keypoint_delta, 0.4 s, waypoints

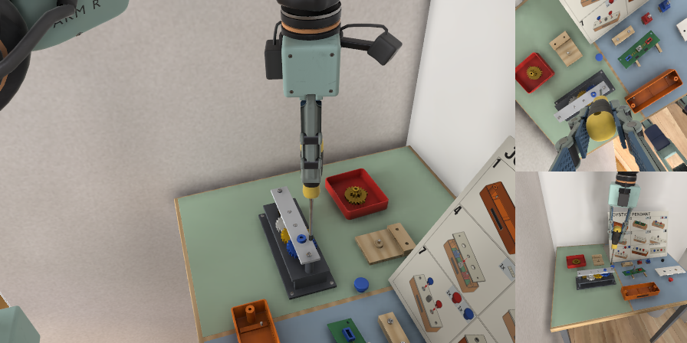R 44 382 477, 0 100 1, -9 1 -100, 31. Base. Camera 652, -5 64 77, 100 7 0

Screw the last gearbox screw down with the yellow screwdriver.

R496522492500500495500500505 B500500500
